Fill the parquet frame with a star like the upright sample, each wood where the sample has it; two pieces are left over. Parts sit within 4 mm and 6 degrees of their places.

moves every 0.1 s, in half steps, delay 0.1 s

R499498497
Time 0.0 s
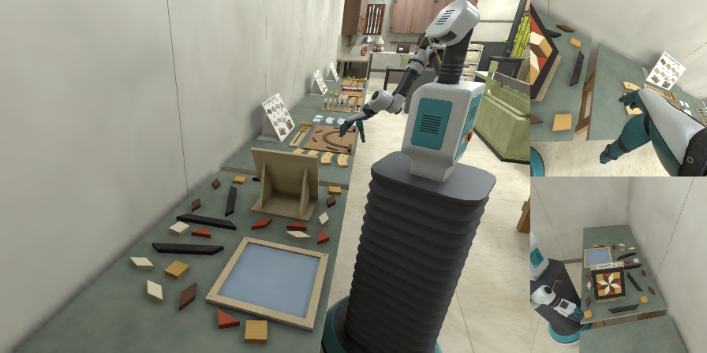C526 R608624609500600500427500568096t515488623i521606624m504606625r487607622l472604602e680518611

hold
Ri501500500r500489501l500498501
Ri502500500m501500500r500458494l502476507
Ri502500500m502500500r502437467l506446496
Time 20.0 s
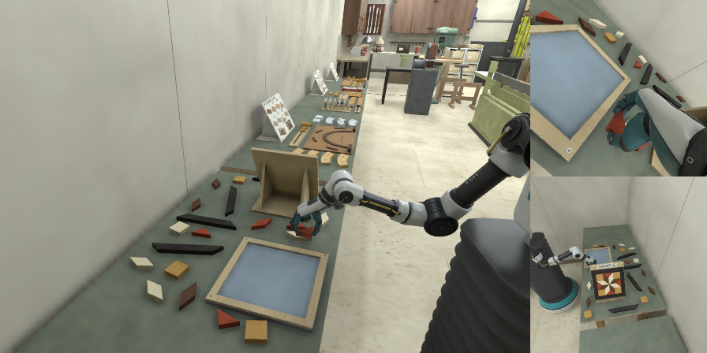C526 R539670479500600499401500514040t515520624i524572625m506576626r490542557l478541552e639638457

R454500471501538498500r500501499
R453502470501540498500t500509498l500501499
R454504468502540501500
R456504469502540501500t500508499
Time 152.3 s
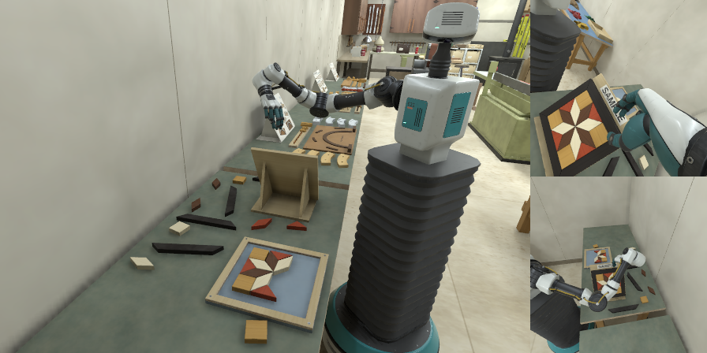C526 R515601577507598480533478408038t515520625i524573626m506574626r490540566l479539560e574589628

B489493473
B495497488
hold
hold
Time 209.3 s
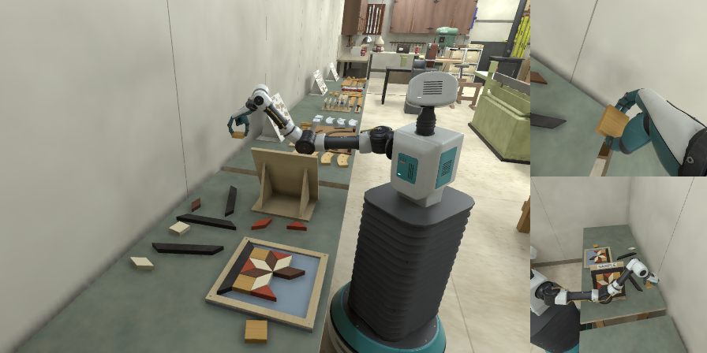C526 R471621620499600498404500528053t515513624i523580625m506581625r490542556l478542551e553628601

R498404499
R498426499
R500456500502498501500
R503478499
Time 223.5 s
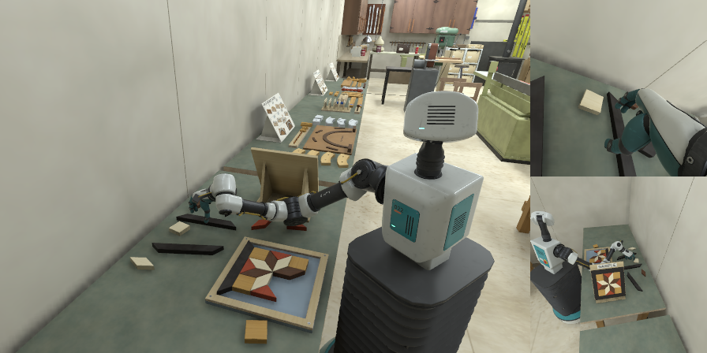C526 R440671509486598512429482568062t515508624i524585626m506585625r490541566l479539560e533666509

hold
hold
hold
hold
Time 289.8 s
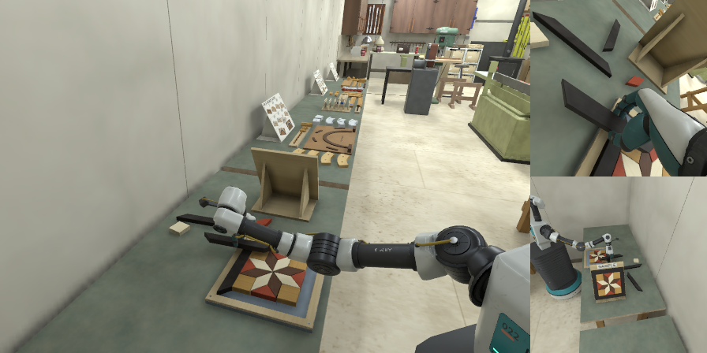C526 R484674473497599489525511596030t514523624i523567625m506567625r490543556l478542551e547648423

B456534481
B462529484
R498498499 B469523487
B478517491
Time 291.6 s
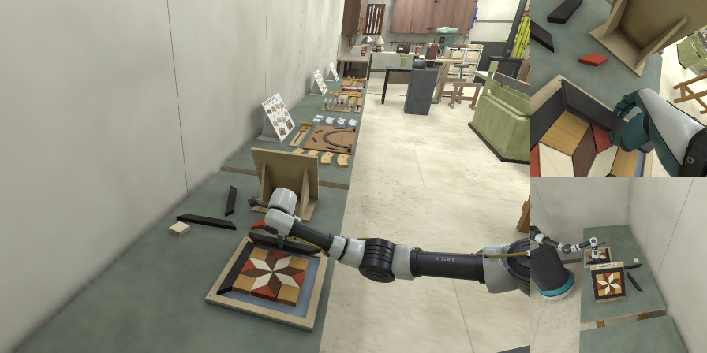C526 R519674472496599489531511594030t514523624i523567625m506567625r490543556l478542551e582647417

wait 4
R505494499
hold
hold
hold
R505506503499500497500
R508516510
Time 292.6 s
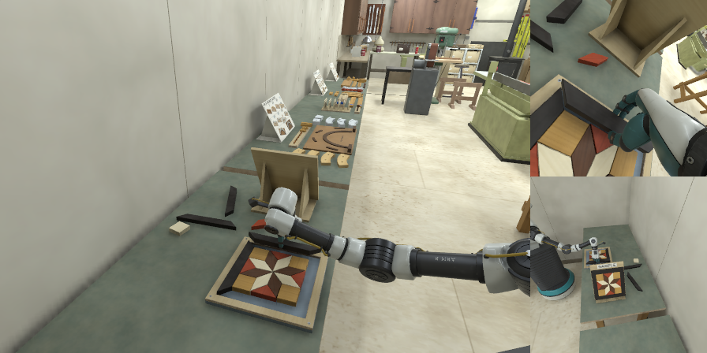C526 R519674472496599489531511594030t514523624i523567625m506567625r490543556l478542551e582648417

R508522507499500497500
R506518501
R501508494
R500500488499500502500
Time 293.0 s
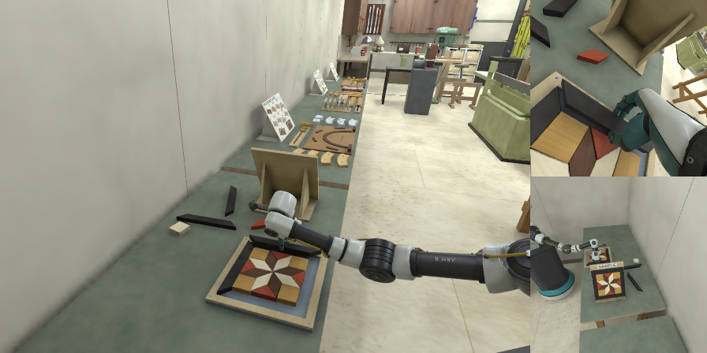C526 R520678474498599489531511594030t514523624i523567625m506567625r490543556l478542551e583648417

R501498491494500503500
R502502497486500504500
R505502503485500505500
R506500501487500506500
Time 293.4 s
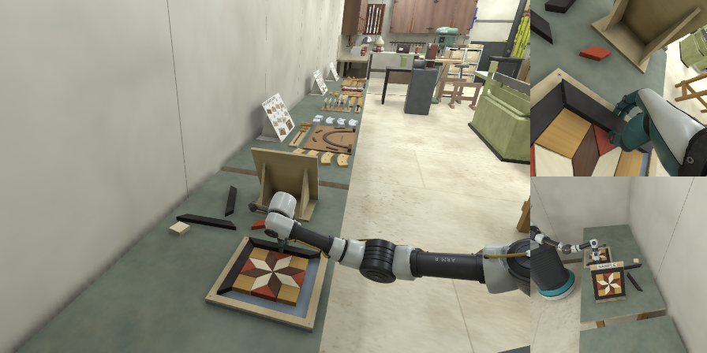C526 R519680472497599485531516594030t514523624i523567625m506567625r490543556l478542551e583648417

hold
R504496498497500501500
hold
hold
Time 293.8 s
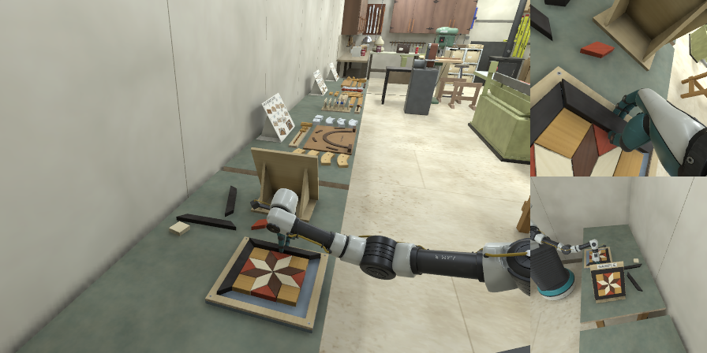C526 R520680473494598479531522593030t514523624i523567625m506567625r490543556l478542551e583647419

hold
Rt501507499i500497500m500496499
Rt499500500i500499500m500499500
Rt500498500i500502500m500502500
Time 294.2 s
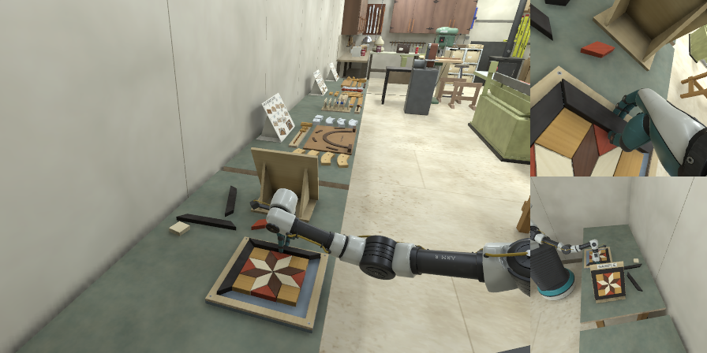C526 R519680473495598479531522593031t515522624i523568625m506568625r490543556l478542551e583646419

Rt500496500i500504500m500504500
Rt500495500i500507500m500508500r500499502l500499501
Rt500497500i500506500r500496504l501497503
Ri500504500r500499505l500499504
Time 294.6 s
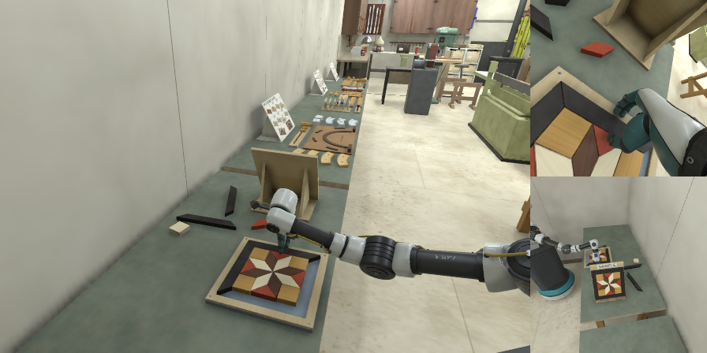C526 R519680473495598479531522593039t514518624i523572625m506572625r490543556l478542551e583646419

Rt501500500r500499503l501499503
Rr500501505l501499506
hold
R504490498
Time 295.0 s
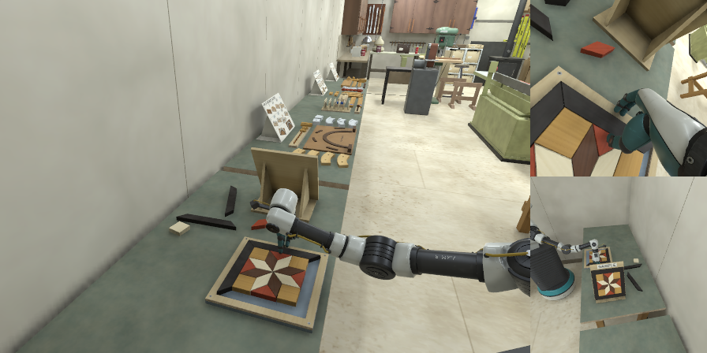C526 R519680473495598479531522593044t515517624i523576625m506576625r490541563l479539557e583646419

R504478498r500500502
R504462500502502501500r500499501
R506450501505504499500r500499501
R506452506514508496500r500499501
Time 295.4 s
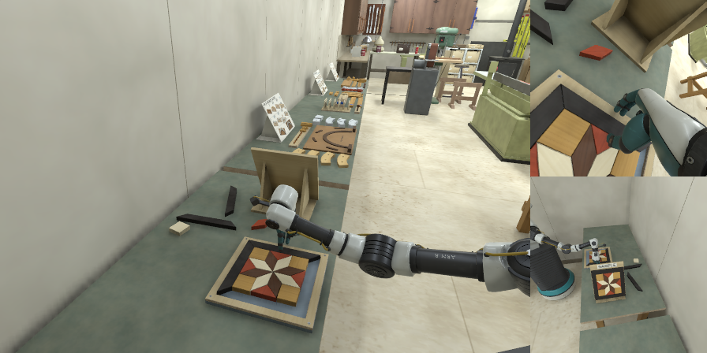C526 R520676473494598479532521592044t515517624i524576625m506576625r490541565l479539559e583645419

R507468509523512493500
R506486510528514491500
R507496509526512492500
R506498506517508494500
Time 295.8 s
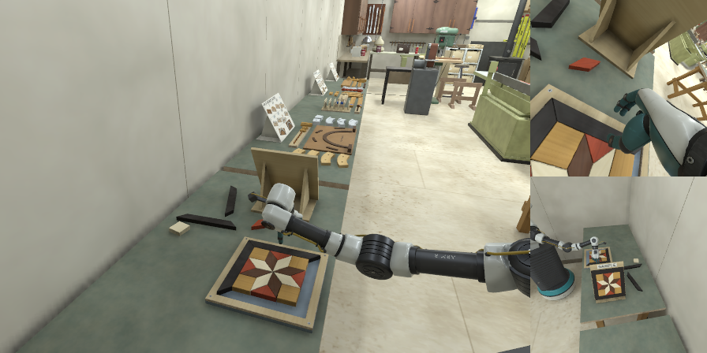C526 R520671476498600495540506592044t515517624i524576625m506576625r490540566l479539559e579643416

R505498503
R504496500503502499500
hold
R504496498
hold
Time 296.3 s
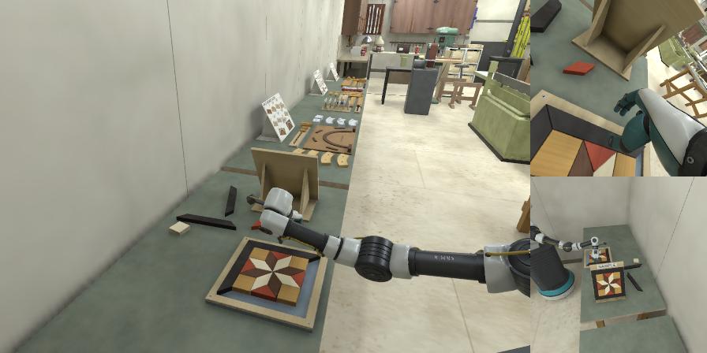C526 R521671477500600500542500591044t515517624i524576625m506576625r490540566l479539559e578644414

hold
B501498501
B503491503
B507481505
B511471508
B514461511
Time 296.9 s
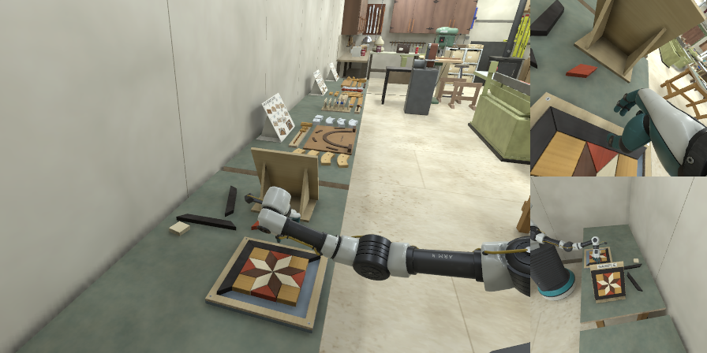C526 R519671477500600500542500591044t515517624i524576625m506576625r490540566l479539559e575644417

B517453514
B520447516
B522442518
B523438519
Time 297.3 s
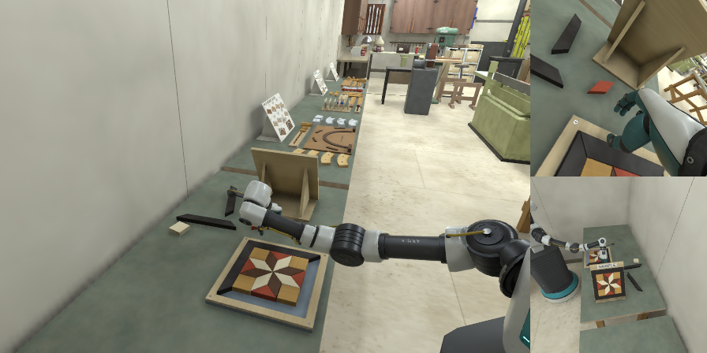C526 R501671490500600500538500593044t515517624i524576625m506576625r490540566l479539559e561643430

B523436519
B524435519
B524437519
B522440518
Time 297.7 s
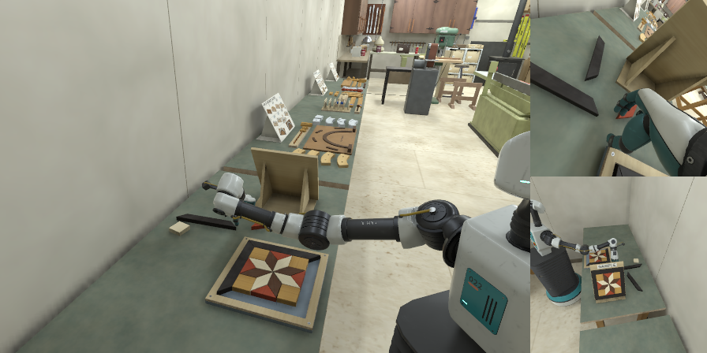C526 R477671505500600500533500595044t515517624i524576625m506576625r490540566l479539559e540644449

B520445516
B518450515
B515459512
B512468510
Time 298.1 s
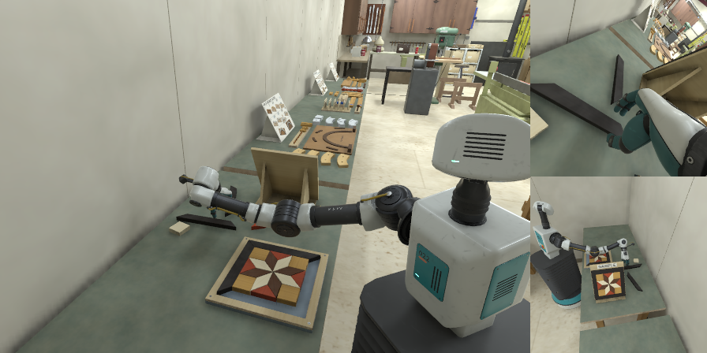C526 R457671516500600500528500596044t515517624i524576625m506576625r490540566l479539559e521644464

B509477507
B505487504
hold
hold
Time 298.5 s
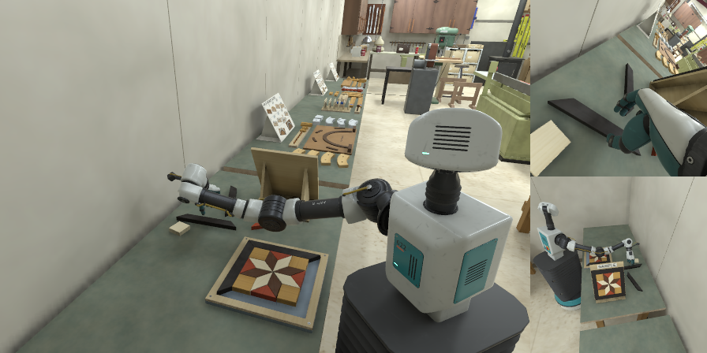C526 R444672522500600500526500597044t515517624i524576625m506576625r490540566l479539559e512644470

hold
hold
hold
hold
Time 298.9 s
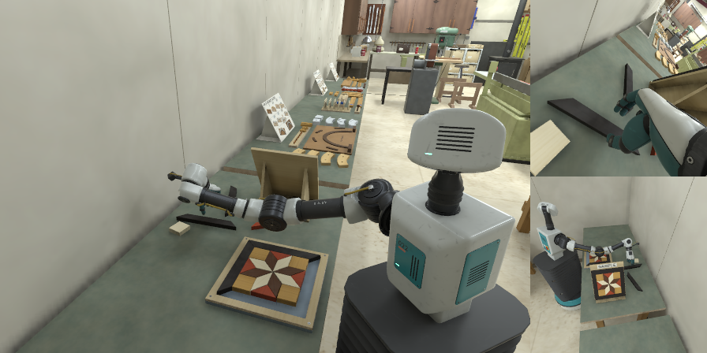C526 R445671522500600500526500597044t515517624i524576625m506576625r490540566l479539559e512644470

hold
hold
hold
hold
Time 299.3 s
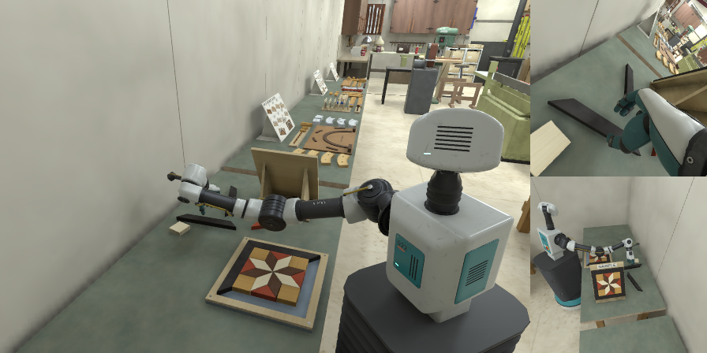C526 R444671522500600500526500597044t515517624i524576625m506576625r490540566l479539559e512644470

hold
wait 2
R503526502
R502556504500502500500
R503568502
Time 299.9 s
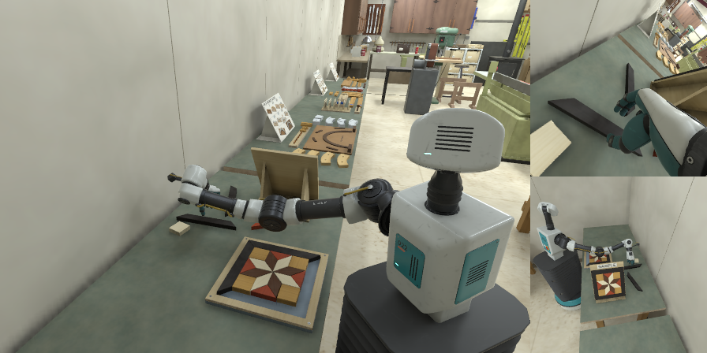C526 R444675522500600500526500597044t515517624i524576625m506576625r490540566l479539559e512644470

R503554499
R504532498
R505514499
hold
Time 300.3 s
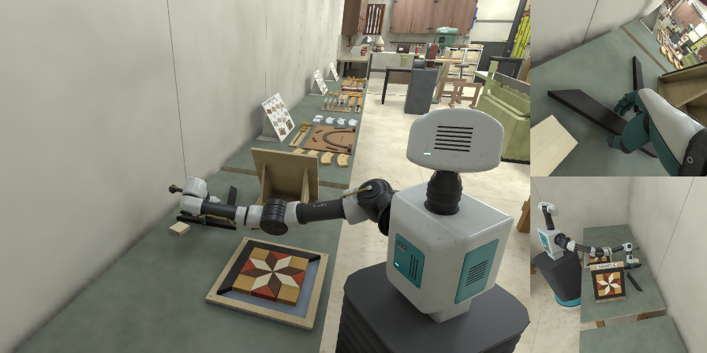C526 R444685522500600500527500596044t515517624i524576625m506576625r490540566l479539559e513647469

R504496500
hold
hold
hold
Rt500510500i500495500m500495500
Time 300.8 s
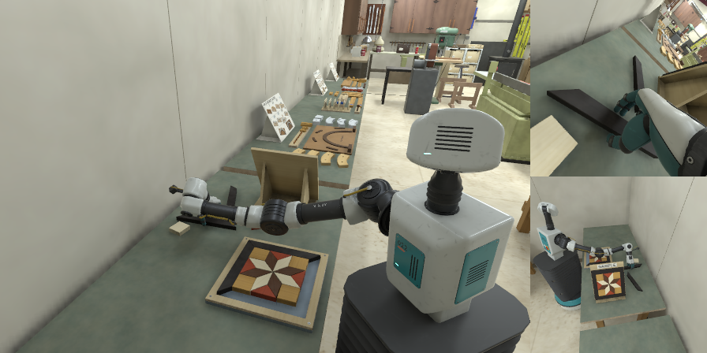C526 R444685523500600500527500596044t515517624i524576625m506576625r490540566l479539559e513647469

hold
Rt500504500i500495500m500495500
Rt500497500i500495500m500495500
Rt500501500i500499500m500499500
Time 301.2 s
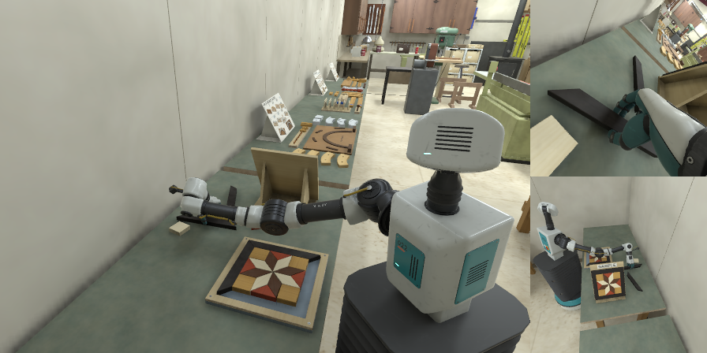C526 R444685523500600500527500596033t515524624i524572625m506572626r490540566l479539559e513647469

Rt501509499i500499500m500498499r500500499l500501499
Rt501515497i500498499m500497498r500500497l500500497
Rt501514497i499494499m500494498l501500497
Rt501513497i499492498m500491497r500500497l501500497
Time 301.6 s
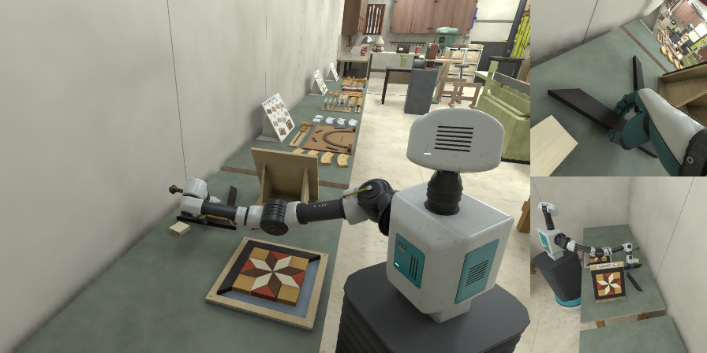C526 R444685523500600500527500596031t515525624i524571626m506571625r490540565l479539558e513647469

Ri499491498r500500497l501501497
Ri499492498r500500497
R504494498m500492498r500500497l500500498
R504488498r500500497l500500498
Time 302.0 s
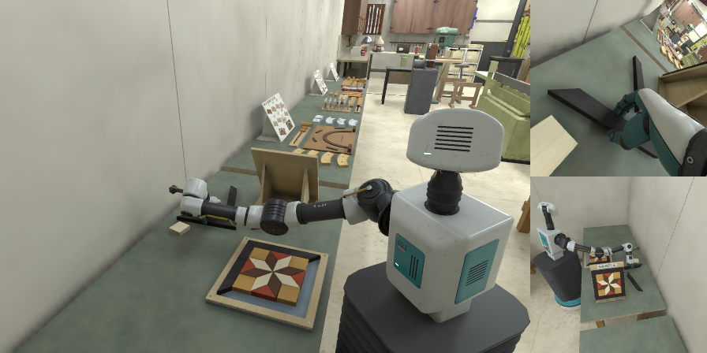C526 R444685523500600500527500596030t515525624i523570625m506570625r491540560l479540554e513647469

R504476498
R505460496500498500500
R504442489500496500500r499501498l500501499
R500436468502488501500
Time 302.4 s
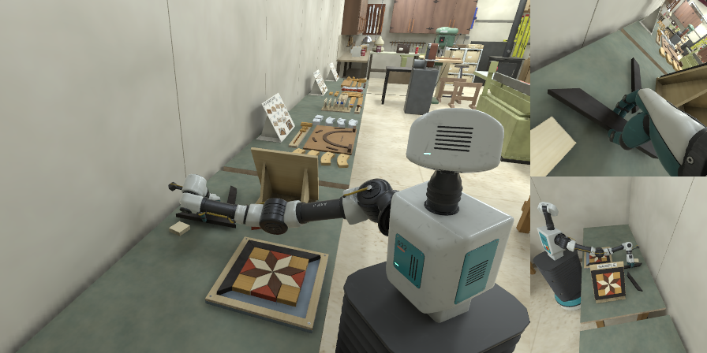C526 R444682522500600500526500596030t515525624i523570625m507570625r491540558l479540552e513647470

R495440434503476499500
R493458410503466499500r500502499l500501499
R490474399504462500500
R492490400504462500500
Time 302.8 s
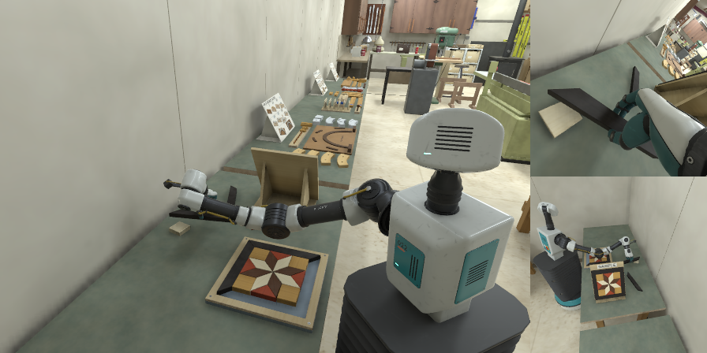C526 R443671509500600502509498600030t516525624i523570625m507570625r490542556l478541551e515650468

R490500399503462499500
R491504402503462499500
R489508401504460500500
R491508409503464502500
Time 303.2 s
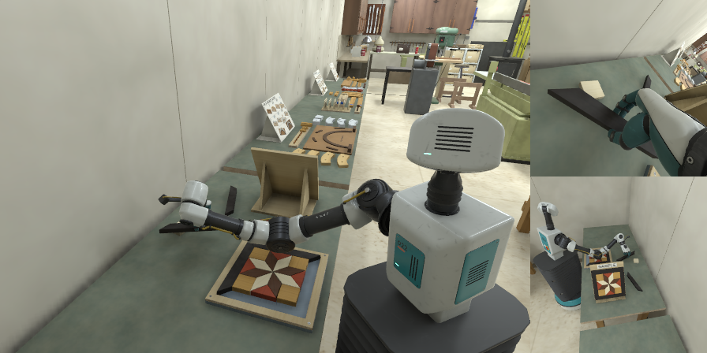C526 R440672490499600505483495598030t516525624i523570625m507570625r490542556l478542551e517659461

R494508427502472501500
R498504452500482500500
R499502474500490500500
hold
